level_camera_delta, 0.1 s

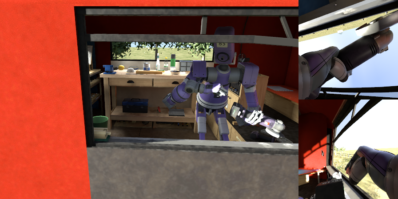R 482 297 1160, 84 54 7, 43 -57 -70, 0, tips 21 44 80, 18 48 125, 6 43 74, -10 40 66. L 694 397 1118, 24 -87 -44, 41 -32 85, 0, tips 19 -41 117, 23 -68 122, 4 -30 96, -7 -30 95. Base. Camera 1293, 0 28 96, 100 -1 0

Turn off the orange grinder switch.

R508509497503496503500t500500500i500500500m500500500r500500500 L476495527497506502500t501478491i500505499m499505495r501504496 B500500500
